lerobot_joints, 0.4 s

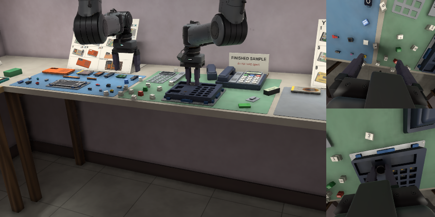R joints 0 -3 -43 82 21 -84 22, 337 19 38, 0 0 -100, 1 -100 0, 27. L joints -25 -8 16 118 -14 -91 -4, 271 301 101, 0 0 -100, 0 -100 0, 94. Torso joints 575. Base. Camera -986 -480 494, 83 41 -38, 42 -91 -6
{"right_j1.pos": 0.2, "right_j2.pos": -3.4, "right_j3.pos": -43.4, "right_j4.pos": 82.0, "right_j5.pos": 21.2, "right_j6.pos": -83.7, "right_j7.pos": 22.1, "right_grip.pos": 28, "left_j1.pos": -25.2, "left_j2.pos": -8.3, "left_j3.pos": 16.4, "left_j4.pos": 117.7, "left_j5.pos": -14.1, "left_j6.pos": -91.3, "left_j7.pos": -4.3, "left_grip.pos": 100, "t1.pos": 574.8, "forward.pos": 0.0, "left.pos": 0.0, "turn_left.pos": 0.0}

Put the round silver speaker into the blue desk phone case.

{"right_j1.pos": 0.0, "right_j2.pos": -3.3, "right_j3.pos": -43.4, "right_j4.pos": 81.8, "right_j5.pos": 21.1, "right_j6.pos": -83.4, "right_j7.pos": 22.1, "right_grip.pos": 44, "left_j1.pos": -25.3, "left_j2.pos": -8.3, "left_j3.pos": 16.4, "left_j4.pos": 117.7, "left_j5.pos": -14.1, "left_j6.pos": -91.3, "left_j7.pos": -4.2, "left_grip.pos": 100, "t1.pos": 574.8, "forward.pos": 0.0, "left.pos": 0.0, "turn_left.pos": 0.0}
